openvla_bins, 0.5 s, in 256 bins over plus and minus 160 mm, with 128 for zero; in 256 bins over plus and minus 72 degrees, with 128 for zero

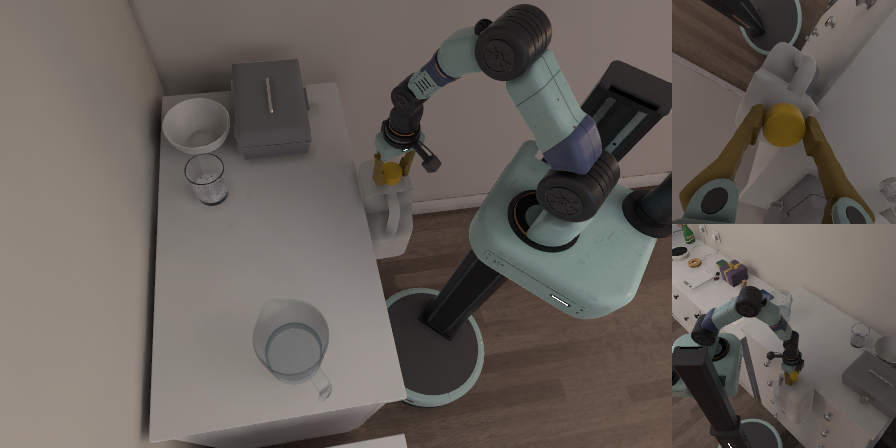R 117 -109 924, -4 49 87, -90 37 -25, 45. Camera 832, 4 -49 -87

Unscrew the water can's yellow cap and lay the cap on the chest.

142 113 107 128 128 128 91
